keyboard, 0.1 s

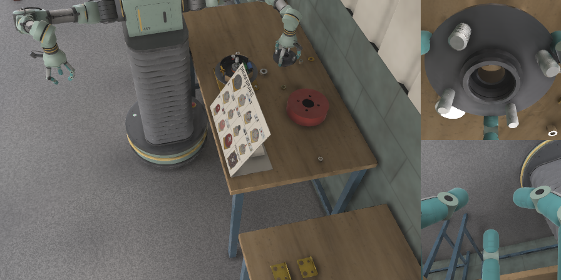R -644 1245 1293, 0 100 0, 59 0 81, 50, tips 0 -33 147, 29 16 147, -29 17 147. L 386 1432 1638, 0 100 0, -47 0 -88, 113, tips 0 65 147, 56 -32 147, -56 -32 147. Base. Camera 1518, 0 80 61, 100 0 0

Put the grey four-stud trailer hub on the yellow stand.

L> a14 r8 s4 x15
